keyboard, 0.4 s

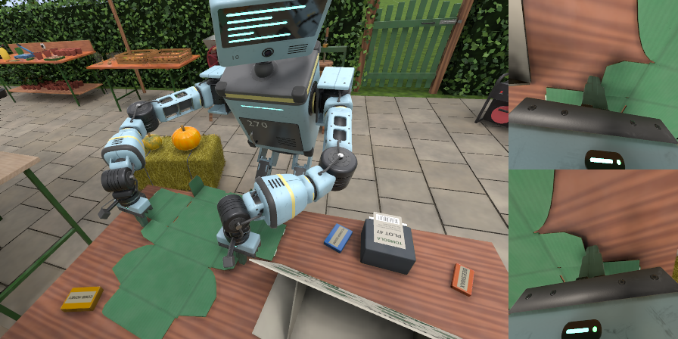R -453 638 545, 0 100 0, -92 0 39, 0. L -90 640 385, -1 100 1, -92 -1 40, 0. Base. Camera 657, -5 62 79, 100 9 0

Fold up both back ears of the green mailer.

R> d11 r20 s5 k1 l3 L> a12 r20 w4 i1 j2
